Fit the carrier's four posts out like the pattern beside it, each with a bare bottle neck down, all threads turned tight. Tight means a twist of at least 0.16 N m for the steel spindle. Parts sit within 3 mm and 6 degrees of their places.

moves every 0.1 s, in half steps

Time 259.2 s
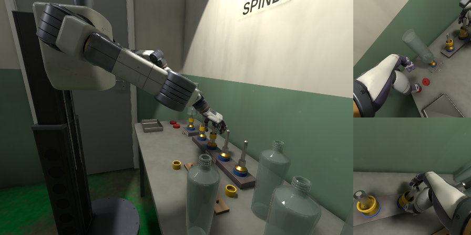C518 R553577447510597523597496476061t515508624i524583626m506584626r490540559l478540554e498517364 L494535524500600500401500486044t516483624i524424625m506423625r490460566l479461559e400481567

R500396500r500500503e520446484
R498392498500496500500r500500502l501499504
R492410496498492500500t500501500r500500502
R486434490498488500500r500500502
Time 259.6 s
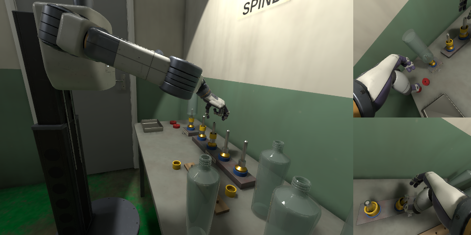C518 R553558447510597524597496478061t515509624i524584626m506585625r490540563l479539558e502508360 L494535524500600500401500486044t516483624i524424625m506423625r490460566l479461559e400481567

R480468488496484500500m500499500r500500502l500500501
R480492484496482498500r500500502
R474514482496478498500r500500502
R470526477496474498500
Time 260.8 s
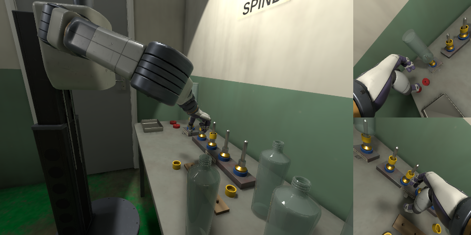C518 R526575427501599513583492555060t515509624i524584626m506584625r490540566l479539559e491505328 L494535524500600500401500486044t516483624i524424625m506423625r490460566l479461559e400481568

R427566447490438496500
R431562449490438496500
R435558453490442496500
R441552457490448496500
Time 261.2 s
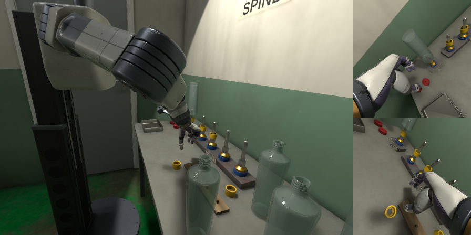C518 R514586418500600508559494581060t515509624i524584626m506584625r490540566l479539559e487502321 L494535524500600500401500486044t516483624i524424625m506423625r490460566l479461559e400481568

R455542467492460498500
R464534473494470500500
R474530482496478500500
R480534486498482500500
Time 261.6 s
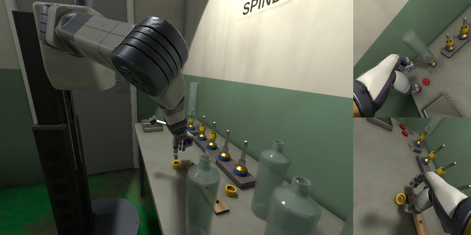C518 R506594411500600503535497594060t515509624i524584626m506584625r490540566l479539559e488499321 L494535524500600500401500486044t516483624i524424625m506423625r490460566l479461559e400481567

R488542492
R492548496500494500500
R496536498
R500516500
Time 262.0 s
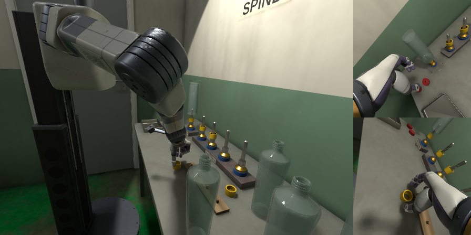C518 R504602410500600502530498595060t515509624i524584626m506584625r490540566l479539559e488503322 L494535524500600500401500486044t516483624i524424625m506423625r490460566l479461559e400481567

hold
hold
hold
R500512500t500506500i500496500m500495500
R500522500498500500500
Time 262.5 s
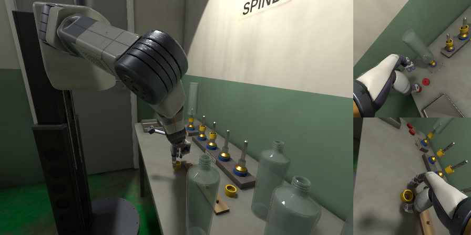C518 R504602410501600502530497595058t515510624i524584626m506583626r490540566l479539559e488503323 L494535524500600500401500486044t516483624i524424625m506423625r490460566l479461559e400481567

R500528500i500496500m500495500
R502522500t500504500i500495500m500495500
Rt500504500i500495500m500495500
Ri500495500m500495500
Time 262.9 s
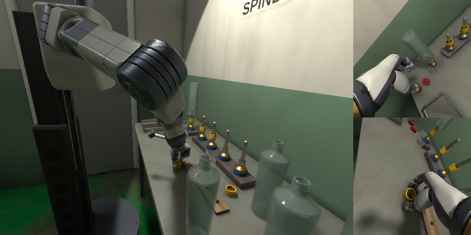C518 R504607410501600501530498595046t515516624i524578626m506576626r490540566l479539559e488506324 L494535524500600500401500486044t516483624i524424625m506423625r490460566l479461559e400481567

Rt500504500i500494500m500495500
Rt500504500i500494500m500495500
Ri500494500m500495500
Rt500504500i500494500m500495500
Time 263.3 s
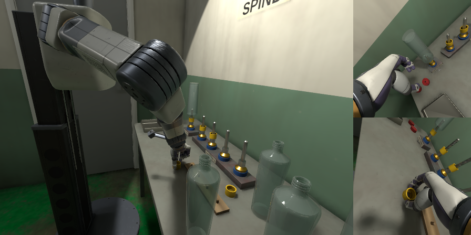C518 R504607410501600502530498595036t515520624i524572626m506571626r490540566l479539559e488506324 L494535524500600500401500486044t516483624i524424625m506423625r490460566l479461559e400481567

Rt500504500i500494500m500495500
Rt499500500i500498500m500499500
Rt500507499i499496499m500497499r500500499l500500499
R500490500t501514497i499494498m500495497r500500497l500500497
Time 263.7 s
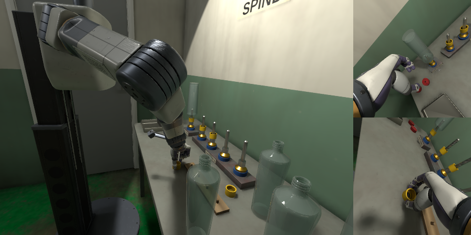C518 R504607410501600502530498595033t515520624i524568626m506568626r490540566l478539559e488506324 L494535524500600500401500486044t516483624i524424625m506423625r490460566l479461559e400481567

R500472500t502519496i499492498m500492497l501500497
R504446502500502500500i499492498r500500497
R508426502t502518496i499490498m500492498r500500497l501501498e508444488
R514422502500506500500l501501498e508438488
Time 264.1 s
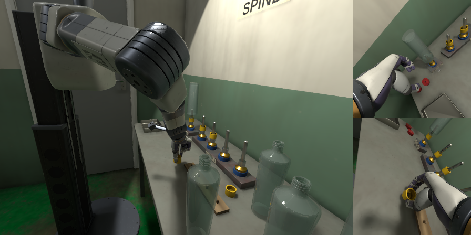C518 R505596410501600502531498595031t515522624i524568626m506567625r490540562l479540556e488500322 L494535524500600500401500486044t516483624i524424625m506423625r490460566l479461559e400481567

R520436502500508500500i498490497r500500497l500500498e508448494
R528454505500512500500r500500497l500500498e508466502
R538464509500514500500e508476504
R554462511500518500500m500492497r500501497l500501498
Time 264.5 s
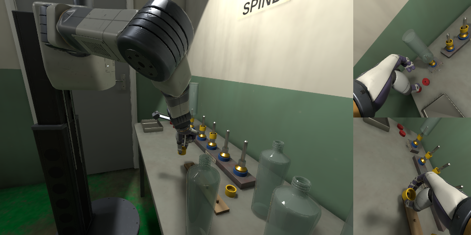C518 R510587411501600502539498592031t515522624i524568625m506567625r490540559l479540553e490492321 L494535524500600500401500486044t516483624i524424625m506423625r490460566l479461559e400481567

R572454511500524500500
R592440516500532500500
R604430518500540500500r499501499l500501499
R616422522500544500500
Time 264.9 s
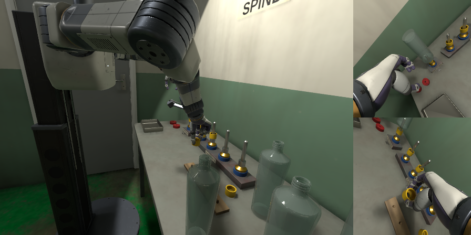C518 R528576414501600502558498582031t515522624i524568625m506567625r490541557l478541552e493487325 L494535524500600500401500486044t516483624i524424625m506423625r490460566l479461559e400481567

R620420520500544500500e525460536
R618420520498542500500r500502499l500500499e529460545
R612424520498542498500e527462548
R598432518500538498500e523468546
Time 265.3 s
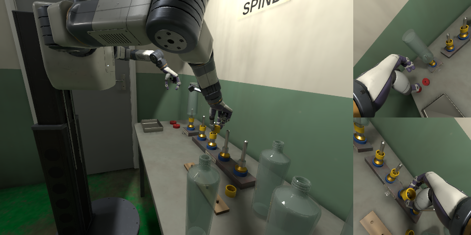C518 R549561418501600501578499563031t515522624i524568625m506567625r490543556l478542551e497480332 L494535524500600500401500486044t516483624i524424625m506423625r490460566l479461559e400481568

R582444513500530498500
R564460509500522500500
R546476509500516500500
R530500505500512500500
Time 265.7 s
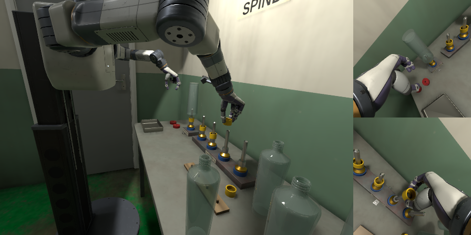C518 R561554420501600501586498551031t515522624i524568625m506567625r490543556l478541551e500476339 L494535524500600500401500486044t516483624i524424625m506423625r490460566l479461559e400481567

R516526502
R506534500
R502524500500502498500
hold
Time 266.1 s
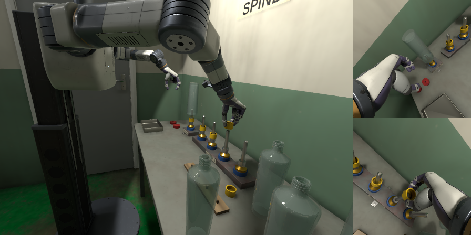C518 R562559420502600501587498549031t515522624i524568625m506567625r490543556l478541551e501479341 L494535524500600500401500486044t516483624i524424625m506423625r490460566l479461559e400481567

hold
hold
R500504500
R500510500
R500516500
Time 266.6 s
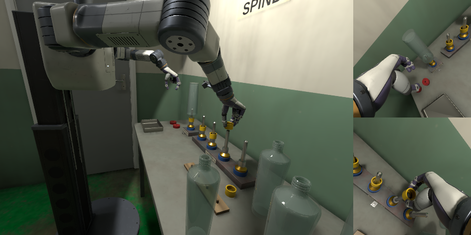C518 R562560420502600501587498549031t515522624i524568625m506567625r490543556l478541551e501480341 L494535524500600500401500486044t516483624i524424625m506423625r490460566l479461559e400481567

R498522500
R498532500
R500544500e504518512
R500552500e506526516
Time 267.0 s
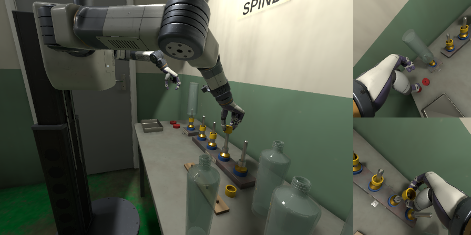C518 R562565420502600501587498549031t515522624i524568625m506567625r490543556l478541551e502483342 L494535524500600500401500486044t516483624i524424625m506423625r490460566l479461559e400481567

R500556500
R500556500
R500554500
R500554500
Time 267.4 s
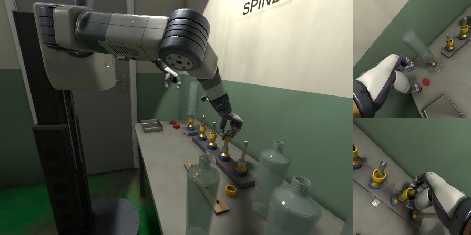C518 R562576420502600501587498549031t515522624i524568625m506567625r490543556l478541551e502490345 L494535524500600500401500486044t516483624i524424625m506423625r490460566l479461559e400481567

R500552500
R500540502 L500500500
R500524500
R500508500
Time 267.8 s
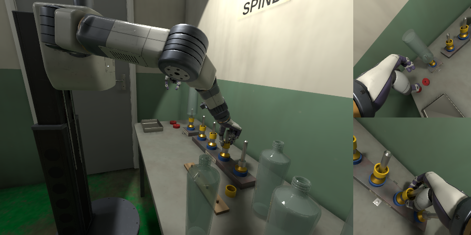C518 R562584420502600501587498549031t515522624i524568625m506567625r490543556l478541551e502495347 L494535524500600500401500486044t516483624i524424625m506423625r490460566l479461559e400481567

hold
R500500500
hold
hold
R500498500t500510498i500495499m500496499
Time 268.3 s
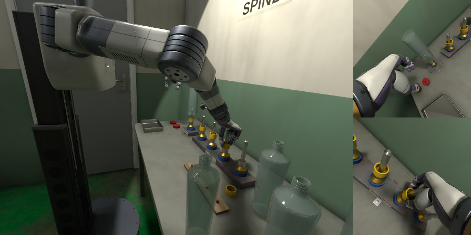C518 R562584420502600501587498549031t515522624i524568625m506567625r490543556l478541551e502495347 L494535524500600500401500486044t516483624i524424625m506423625r490460566l479461559e400481567

Rt499500500i500499500m500499500
R500494500t500498500i500502500m500502500
R500492500t500496500i499504500m500504500
R500476500t501491500i500512500m500513500r500499502l500499501
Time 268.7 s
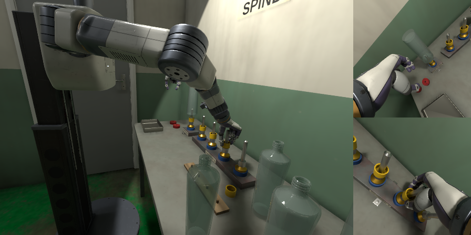C518 R562583420502600501587498549037t515518624i524571626m506570625r490543556l478541551e502495346 L494535524500600500401500486044t516483624i524424625m506423625r490460566l479461559e400481567

R500460500t500487500i500516500m500517500r500497503l501497503e504466496
R500434500t500492500i500512500m500513500r500498506l501498505e502450488
R500416500m500506500r500499504
R498404498
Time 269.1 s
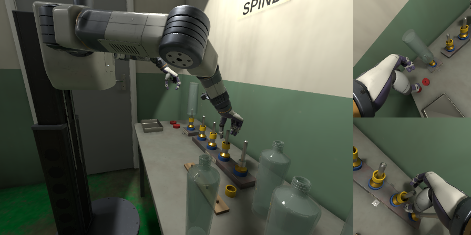C518 R562570420502600501587497549061t515509624i524584626m506585626r490541561l478539556e502487344 L494535524500600500401500486044t516483624i524424625m506423625r490460566l479461559e400481568

R498406496r500500502l500501503
R492424490498504502500r500500502
R488448482498508502500r500500502l500500503
R482474474500512500500r500500502e488478474
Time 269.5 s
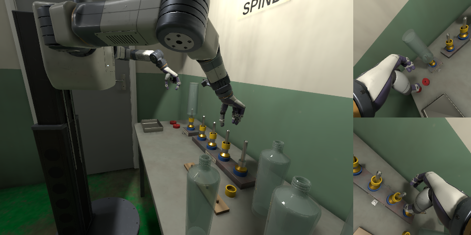C518 R561558419502600500588498547061t515509624i524584626m506585626r490541563l478540558e501479340 L494535524500600500401500486044t516483624i524424625m506423625r490460566l479461559e400481568

R477494466500514500500r500500502
R469506451500520500500r500500502
R461514437500526500500
R455522417500536500500
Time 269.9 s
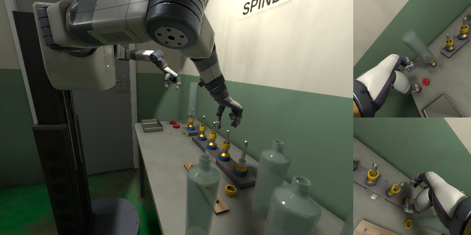C518 R554558409502600500594498533061t515509624i524584626m506585626r490541566l478539559e497478332 L494535524500600500401500487044t516483624i524424625m506423625r490460566l479461559e400481567

R454532401500542500500
R462542391500548502500e459522437
R474552392500550500500e463526449
R492560400500548500500e473528466
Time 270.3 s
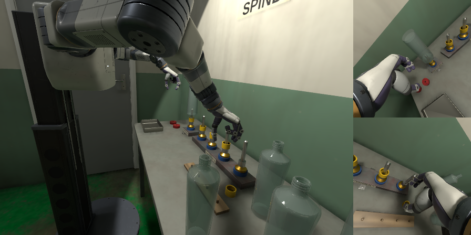C518 R548565391502600500600498507061t515509624i524584626m506585626r490541566l478539559e490483320 L494535524500600500401500486044t516483624i524424625m506423625r490460566l479461559e400481568

R506564414500542500500e482530480
R517558436500532502500
R521546454500524500500
R519538468500516500500
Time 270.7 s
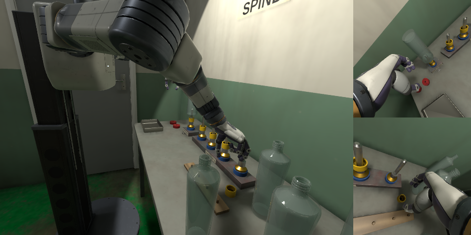C518 R550576378502600500599498484061t515509624i524584626m506585626r490541566l478539559e488488318 L494535524500600500401500486044t516483624i524424625m506423625r490460566l479461559e400481567

R516538476500512500500
R514552480498508500500
R512570482498506500500
R508586482e508544522
